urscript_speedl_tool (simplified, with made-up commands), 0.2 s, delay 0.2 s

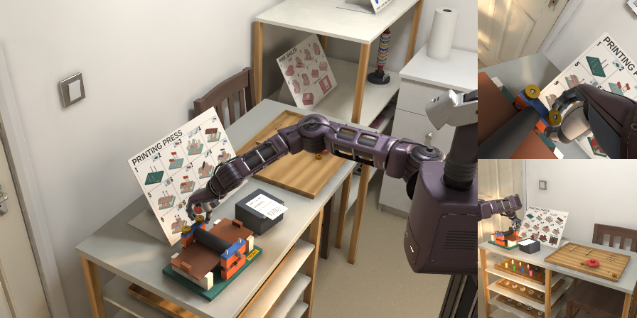R -113 1037 1255, 0 100 0, -89 1 46, 31, tips 12 18 105, 20 61 105, 6 61 105, -8 34 56, -18 33 50. Base. Camera 1153, 0 55 84, 100 0 0

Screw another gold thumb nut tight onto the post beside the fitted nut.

speedl(in_tool([-0.005, 0.003, 0.000, 0.00, 0.00, -0.03]), a=5)
rq_move(156)
set_thumb([0.000, 0.000, 0.000])
set_index([0.000, 0.000, 0.000])
set_middle([0.000, 0.000, 0.000])
set_ring([0.000, 0.000, 0.000])
set_little([0.000, 0.000, 0.000])
set_base([0.000, 0.000, 0.00])
